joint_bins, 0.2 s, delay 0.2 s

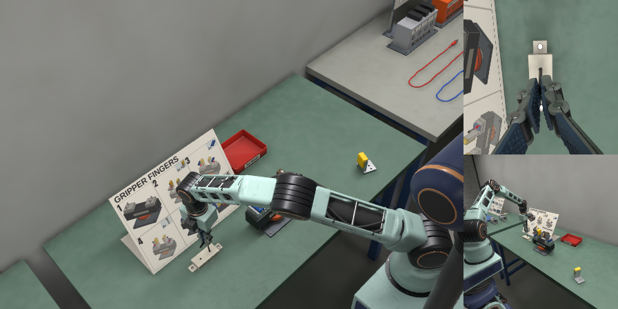R joints -46 59 -32 73 28 57 89, 574 274 100, 2 -6 -100, -97 -24 0, 4. Torso joints 427. Base. Camera -176 749 1426, 53 -43 -73, -68 -73 -6

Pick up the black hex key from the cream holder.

127 122 126 128 126 134 130 0 128 128 128 128
